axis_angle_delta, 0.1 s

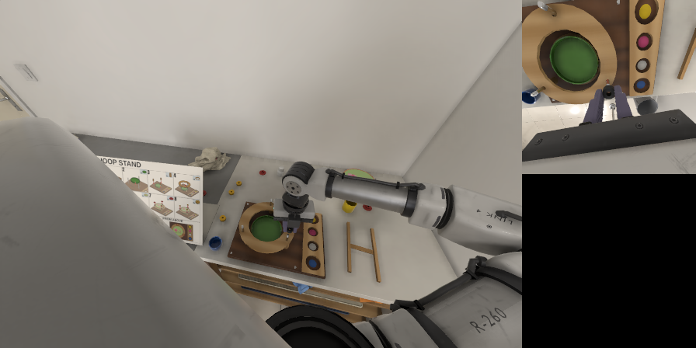R 526 157 138, 1 -1 -100, 54 -84 2, 20. Base. Camera 235 51 649, 58 45 -68, 61 -79 0

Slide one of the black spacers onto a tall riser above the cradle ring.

position: -0.6 0.0 -1.3; rotation: 0.15 0.52 0.84 0.3; gripper: 0.0
base: 0.0 0.0 0.0
